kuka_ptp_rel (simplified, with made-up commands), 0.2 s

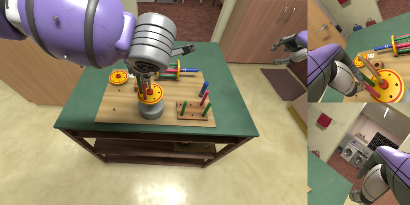R joints 41 55 7 94 76 -44 -20, 596 -411 275, 55 15 -82, 79 21 57, 17, tips 15 24 124, 15 69 125, 6 44 74, -10 40 66. L joints 127 25 -103 122 59 -101 127, 475 55 248, 10 -1 -99, -86 -51 -8, 0, tips 16 -38 124, 17 -55 125, 7 -45 63, -10 -43 56. Torso joints 434. Base. Head 3 53. Camera 158 4 548, 60 3 -80, 5 -100 0

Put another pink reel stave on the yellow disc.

R: PTP_REL {A1 0.11, A2 -0.02, A3 -0.09, A4 -0.08, A5 -0.02, A6 -0.01, A7 -0.02}
R: GRIP(17.8)
L: PTP_REL {A1 -0.70, A2 0.15, A3 -0.59, A4 0.60, A5 -1.24, A6 0.11, A7 0.88}
L: GRIP(0.2)
L: SET_thumb({thumb_x 0.1, thumb_y -3.4, thumb_z -0.6})
L: SET_index({index_x 0.1, index_y 3.1, index_z -0.9})
